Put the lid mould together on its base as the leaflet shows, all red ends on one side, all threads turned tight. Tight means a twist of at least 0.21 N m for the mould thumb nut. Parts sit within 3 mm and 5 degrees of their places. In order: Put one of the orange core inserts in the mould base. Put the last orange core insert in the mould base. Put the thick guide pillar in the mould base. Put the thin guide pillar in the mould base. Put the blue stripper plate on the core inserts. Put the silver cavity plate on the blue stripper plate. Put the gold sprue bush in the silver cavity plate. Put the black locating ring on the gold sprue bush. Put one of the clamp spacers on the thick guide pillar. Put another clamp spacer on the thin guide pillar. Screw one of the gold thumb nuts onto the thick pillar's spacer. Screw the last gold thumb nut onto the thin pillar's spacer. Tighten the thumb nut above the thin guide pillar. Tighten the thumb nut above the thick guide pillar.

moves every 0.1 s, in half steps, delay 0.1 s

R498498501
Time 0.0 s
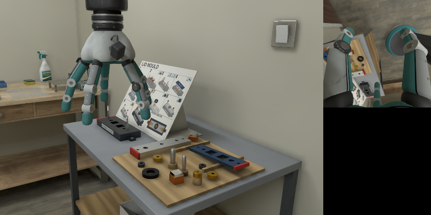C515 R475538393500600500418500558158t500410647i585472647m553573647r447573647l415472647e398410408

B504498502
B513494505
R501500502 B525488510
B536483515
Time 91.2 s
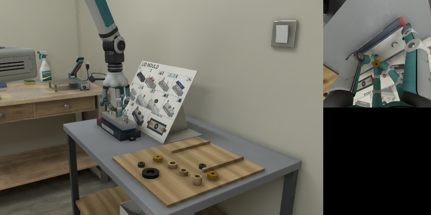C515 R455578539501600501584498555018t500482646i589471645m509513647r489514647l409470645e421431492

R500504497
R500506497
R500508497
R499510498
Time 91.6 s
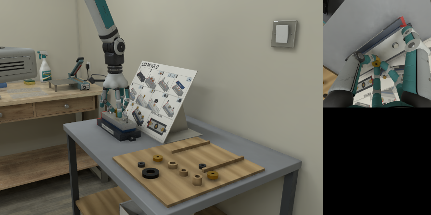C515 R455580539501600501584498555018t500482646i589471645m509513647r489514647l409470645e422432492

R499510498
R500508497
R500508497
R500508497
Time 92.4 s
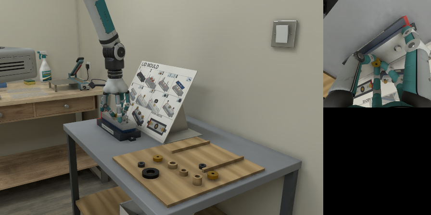C515 R455585539501600501584498555018t500482646i589471645m509513647r489514647l409470645e423435494

R500498497
Rm492492494r508490493
hold
hold
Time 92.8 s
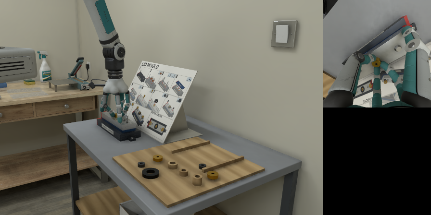C515 R455585539501600501584498555018t500482646i589471645m509513647r489514647l409470645e423435494

Rt500506497m496496497r504495497
R499496498t500499500m500499500r500499500
Rm501500500r499500500
R500492497m500501500r500501500
R500482497t500500499m500501499r500501499
R503468493t500499499i502499499m501502499r499501499l499500499
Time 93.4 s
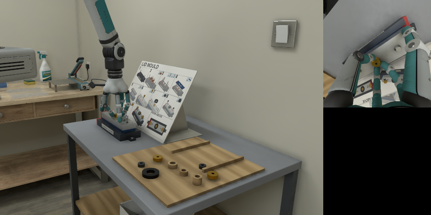C515 R455584539501600501584498555022t500480646i589471645m510514647r488515647l409470645e423435494

R508454477t500495500i507498497m504505500r497504500l494498497
R516446454t500491501i513496493m506508500r495507500l487496492
R528462423t500488501i513496492m507510500r494509500l487496492
R538484399t500488501i513496491m508510500r493510500l489497492
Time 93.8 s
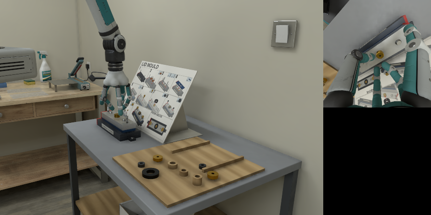C515 R457575535501600502584498555030t500476646i595470642m513518647r486518647l404469642e421428488

R544496387t500488500i511496492m508511500r493510500l490497492
R546498383498500501500t500488500i508497494m507510500r493510500l492497493
R545500381t500490500i506498495m506509500r494509500l494498495
R543500382t500494500i504499497
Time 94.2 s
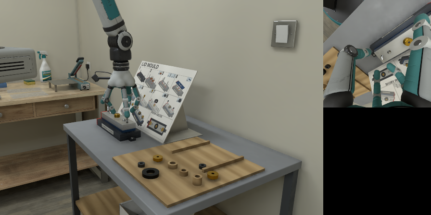C515 R464573515501600502584498555055t500463647i608465633m521528646r479528646l392465634e427423476

R542500381t500498500l498500498
R545498381
R545498381
R543500382
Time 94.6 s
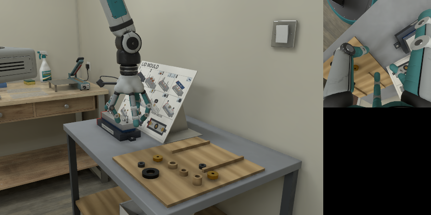C515 R476573486500600502584499555071t500456647i613464629m525535646r474535647l389464631e433420463

R543502382497500500500l498499498
R545508381
R543528382
R542550388l496499496
